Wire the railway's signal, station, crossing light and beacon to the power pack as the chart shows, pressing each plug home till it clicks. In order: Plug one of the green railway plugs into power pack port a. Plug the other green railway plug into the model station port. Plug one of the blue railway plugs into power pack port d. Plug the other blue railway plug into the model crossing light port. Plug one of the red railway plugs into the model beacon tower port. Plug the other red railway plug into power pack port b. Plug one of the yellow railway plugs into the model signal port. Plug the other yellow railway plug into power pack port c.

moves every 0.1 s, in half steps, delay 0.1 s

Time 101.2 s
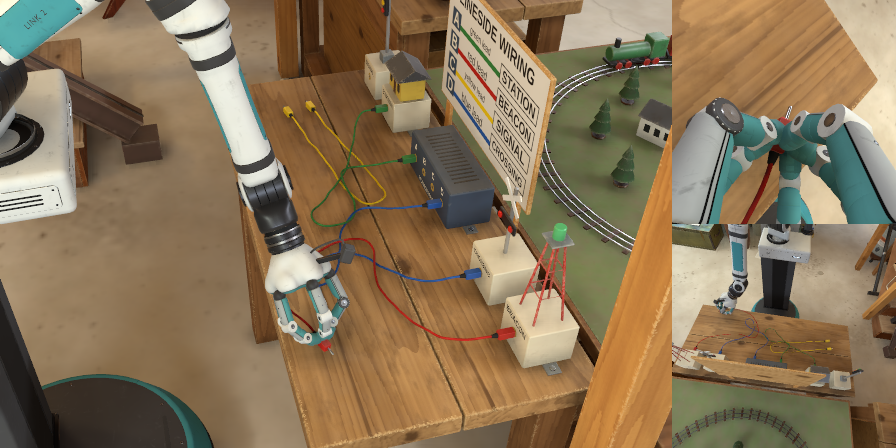C541 R497738456533579448407520470007t500489639i506497636m506507638r497513640l488490641e438593492

hold
hold
hold
hold
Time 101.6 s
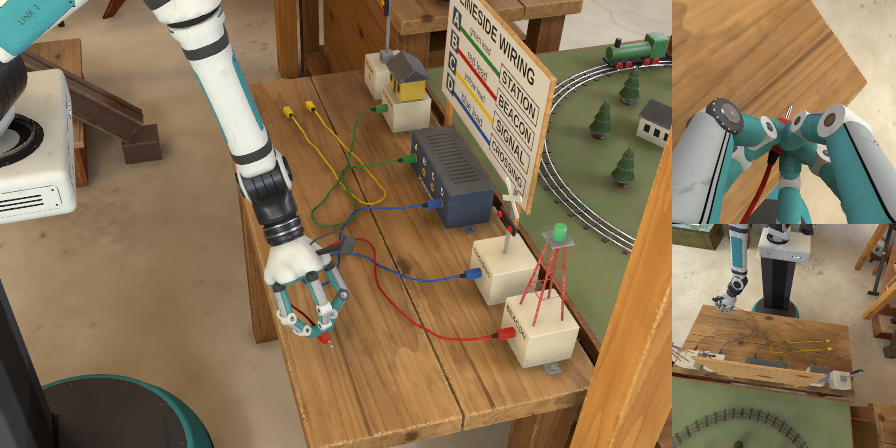C541 R497735456533579448407520470007t500489639i506497636m506507638r497513640l488490641e437592492

R503492520500492500500
R508486543500482500500
R516488568498474500500
R520494588498470500500
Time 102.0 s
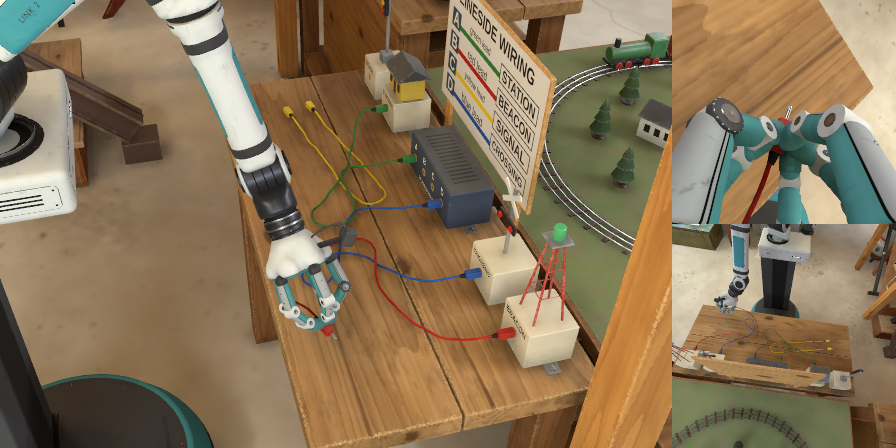C541 R498734462538579451410519462007t500489639i506497636m506507638r497513640l488490641e436590497

R525496601500466498500
R527496607500466498500
R527498607500466498500
R527500607501466498500
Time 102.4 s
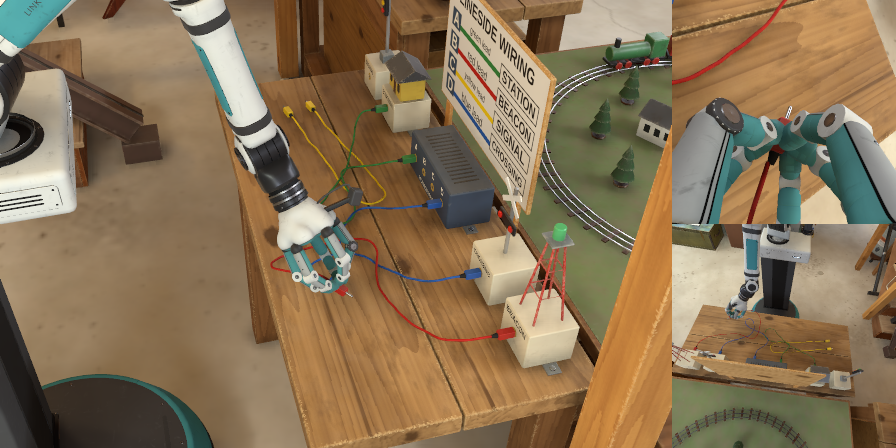C541 R505733485549578461422519440007t500489639i506497636m506507638r497513640l488490641e436590507

R529502606501466498500
R529502606501466498500
R529502606501468496500
R531502606501468496500
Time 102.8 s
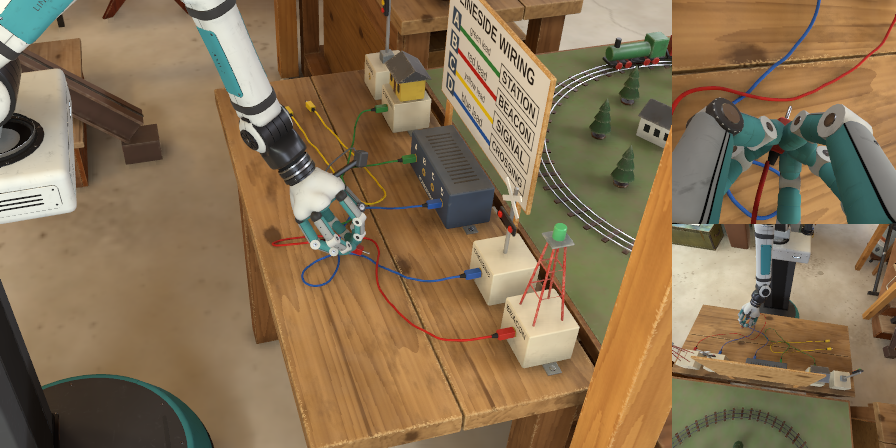C541 R510734506558577473438520424007t500489639i506497636m506507638r497513640l488490641e436592514

R533504605501468496500
R532506603501468494500
R534506603503468493500
R536508602503468493500
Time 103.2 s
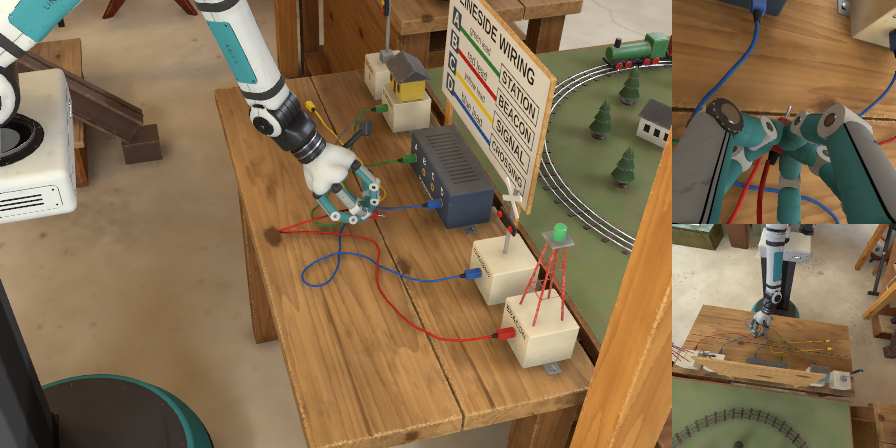C541 R519735534566574489461522410007t500489639i506497636m506507638r497513640l488490641e437597525

R539508598501468494500
R540510591500470492500
R540510573500472492500
R537508553501476494500
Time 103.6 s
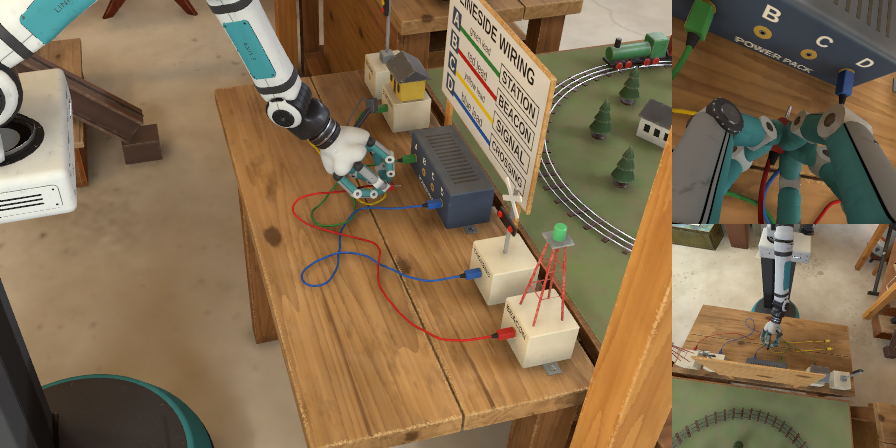C541 R527738556570571505484523404007t500489639i506497636m506507638r497513640l488490641e440604532

R532504530501484496500
R523500511501490496500
R513498501
R503498497
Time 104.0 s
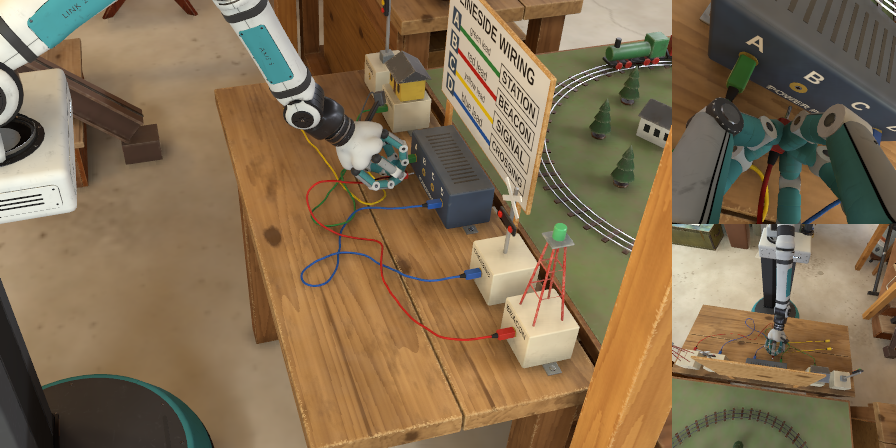C541 R534739562572568513495523403007t500489639i506497636m506507638r497513640l488490641e442608532

hold
hold
Rt500515490i482507485m485480481r512475479l526517477
hold
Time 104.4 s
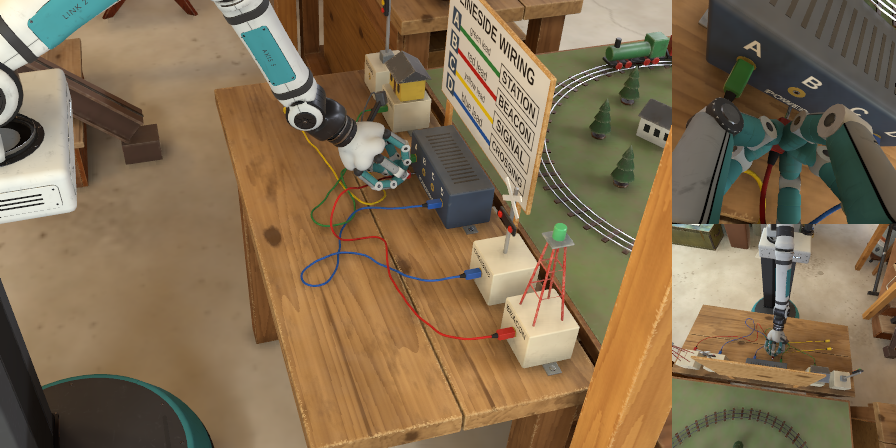C541 R534739562572568513495523403007t500489639i506497636m506507638r497513640l488490641e442608532

hold
R499498496t500516489i481507484r512474478l527517476
hold
Rm484479480
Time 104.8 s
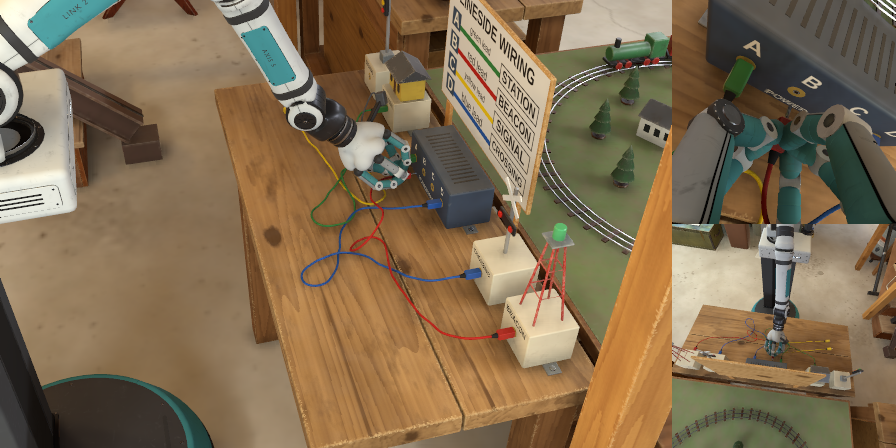C541 R534739562572568513495523403006t500489640i506497637m506507639r497513641l488490642e442608532

Ri480507484r512474477
hold
hold
Rm484479479
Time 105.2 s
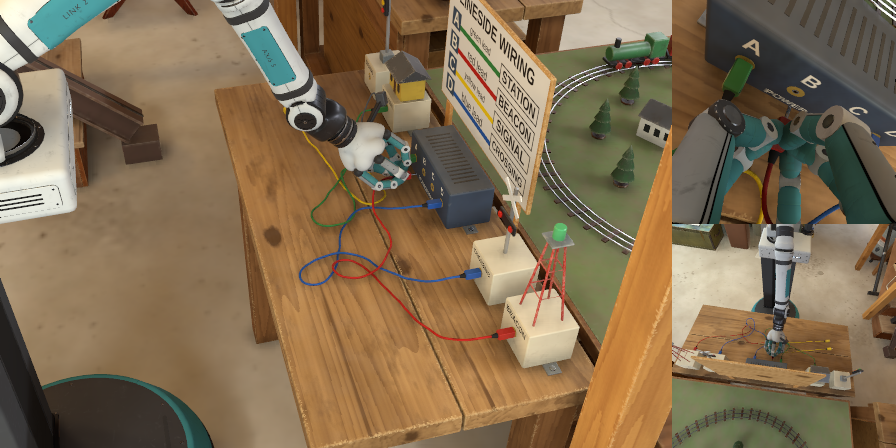C541 R534739562572568513495523403006t500489640i505497638m506507640r497513641l489490642e442608532

Ri481507483l527517475
hold
R501498498500500498500
R506498501501500494500
R511498502502502491500
